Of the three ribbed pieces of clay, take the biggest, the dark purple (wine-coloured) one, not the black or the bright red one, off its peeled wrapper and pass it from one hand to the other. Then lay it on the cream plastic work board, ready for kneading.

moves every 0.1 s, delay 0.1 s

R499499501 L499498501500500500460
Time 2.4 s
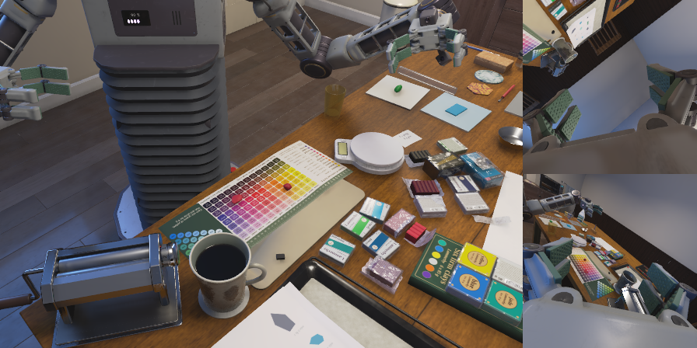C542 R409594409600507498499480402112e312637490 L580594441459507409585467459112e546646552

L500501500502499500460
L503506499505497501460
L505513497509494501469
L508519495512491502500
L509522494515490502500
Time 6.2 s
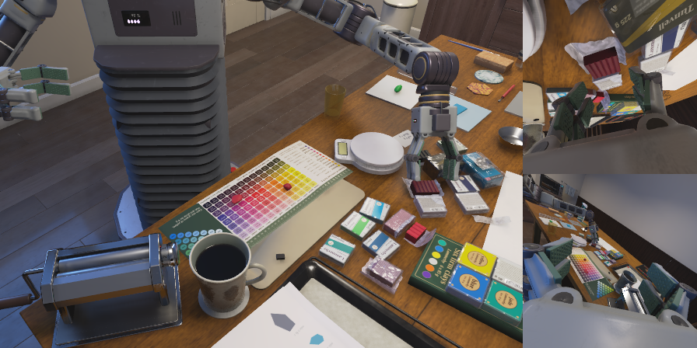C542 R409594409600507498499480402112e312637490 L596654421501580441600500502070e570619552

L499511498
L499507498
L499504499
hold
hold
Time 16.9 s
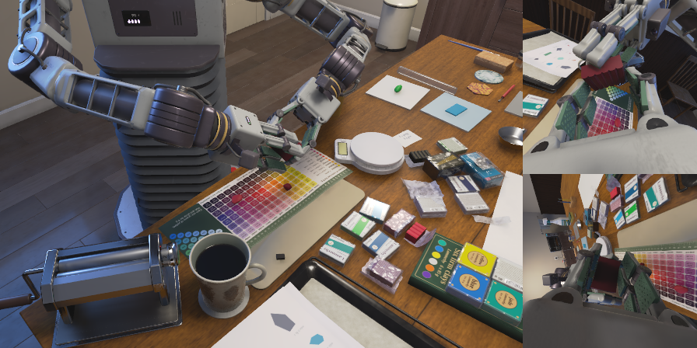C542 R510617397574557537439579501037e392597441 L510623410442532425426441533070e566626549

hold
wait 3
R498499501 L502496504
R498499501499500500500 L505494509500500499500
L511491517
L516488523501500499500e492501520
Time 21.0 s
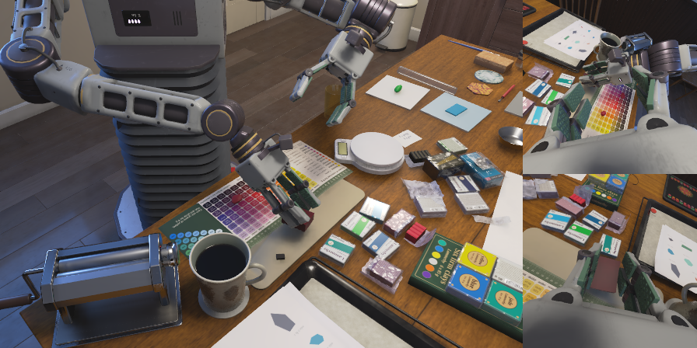C542 R520646388565564460448500415037e386599440 L528610424449555434417448521079e571617553

hold
R500503500
R500509499
R499514499
R499514499
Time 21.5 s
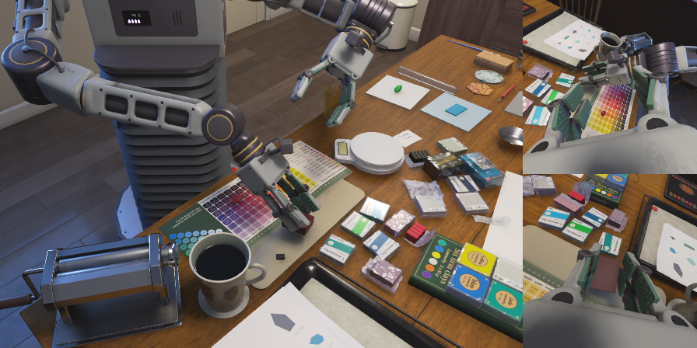C542 R520649387565565460448500415037e387600440 L528611424449555434417448521079e571617553

R499513499
R499510500
R499506501
R499502501
R499500501
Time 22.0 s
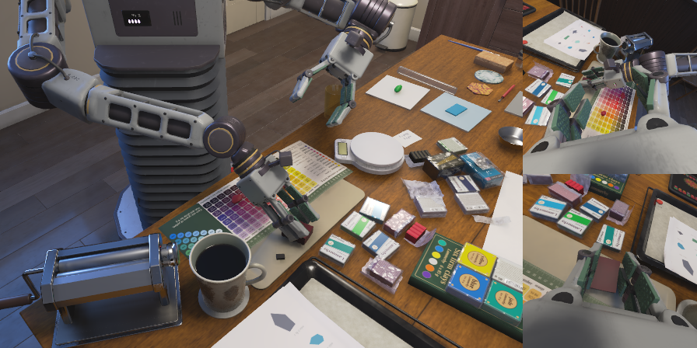C542 R521656387565564460448500415037e388603441 L528611424449555434417448521079e571617553

hold
hold
R499499501500500500518
hold
hold
hold
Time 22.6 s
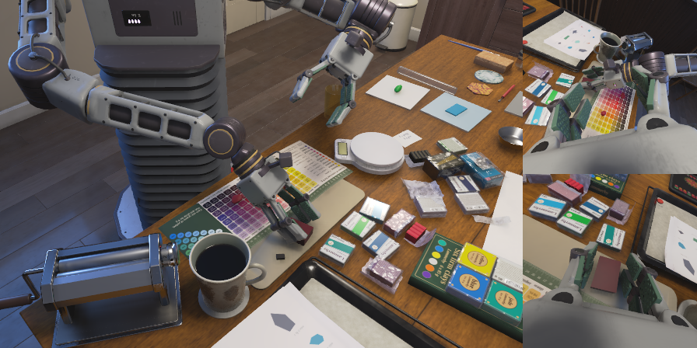C542 R521656387565564460448500415055e388603442 L528611424449555434417448521079e571617553

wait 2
R497494502
R495488504
R491480506
R488474508
R482467511
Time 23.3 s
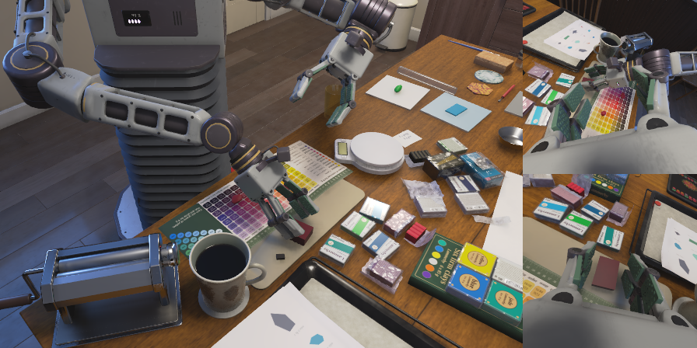C542 R519652388565564460448500415055e386602440 L528611423449555434417448521079e571617553

R477462515500500500530e474483492
R476461516e473482493
R477465515e476484495
R483476512
R489485507
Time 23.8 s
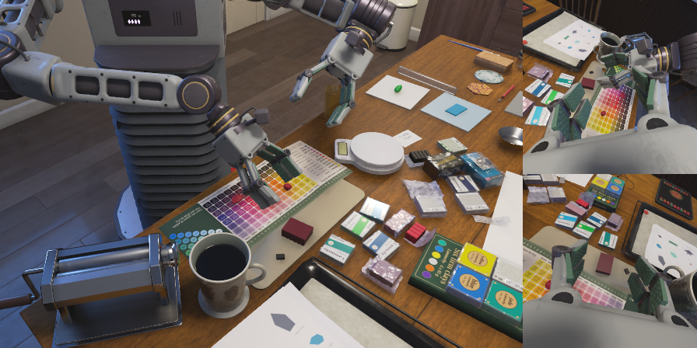C542 R508635394565564459447499415085e372594437 L528611424449555434417448521079e571617553

R495493504 L500499501
hold
R499498501
hold
hold
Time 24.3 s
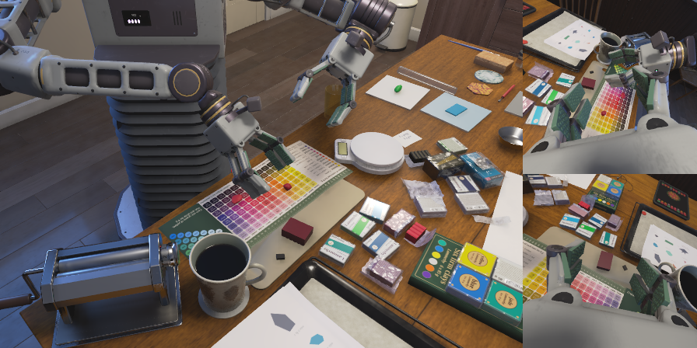C542 R506631396565564460448500415085e369593436 L528611424449555434417448521079e571617553

hold
hold
hold
hold
hold
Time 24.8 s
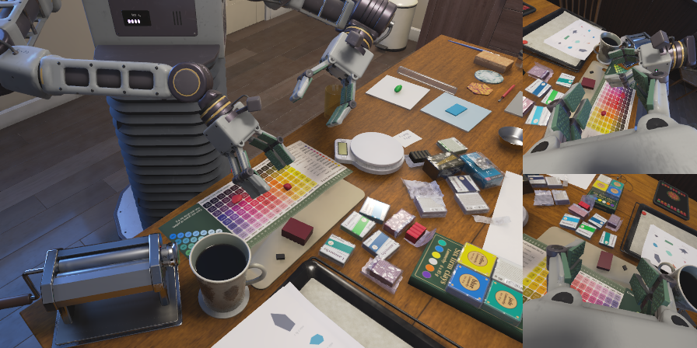C542 R506631396565564460448500415085e369593436 L528611424449555434417448521079e571617553

done
